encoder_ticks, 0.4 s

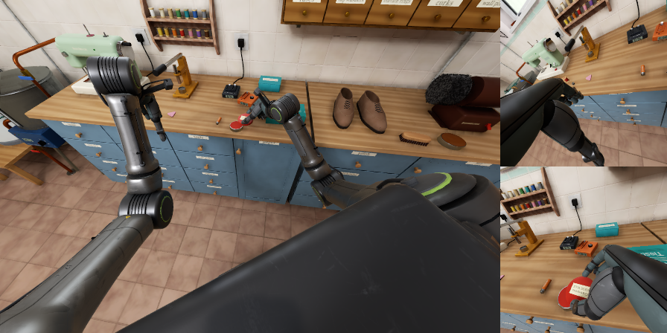R joints 24 25 116 17 -83 74, 715 -304 77, 47 52 -71, 75 -67 1, 36, tips 18 19 148, 18 91 149, 7 53 76, -12 51 69, -26 49 62. L joints 54 -10 100 -14 -115 12, 704 43 155, 0 0 -100, -100 0 0, 114, tips 18 13 147, 25 -124 148, 5 -124 149, -15 -125 145, -33 -123 122. Torso joints 623. Camera 124 -34 544, 55 -27 -79, -43 -90 0
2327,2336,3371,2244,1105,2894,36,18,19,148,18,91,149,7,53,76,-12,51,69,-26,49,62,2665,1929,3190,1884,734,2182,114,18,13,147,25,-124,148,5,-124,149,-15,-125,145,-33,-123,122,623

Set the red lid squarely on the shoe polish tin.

2330,2322,3364,2233,1107,2886,21,19,26,147,18,85,148,7,53,77,-12,51,68,-25,48,62,2665,1929,3190,1884,734,2182,114,18,13,147,25,-124,148,5,-124,149,-15,-125,145,-33,-123,122,623
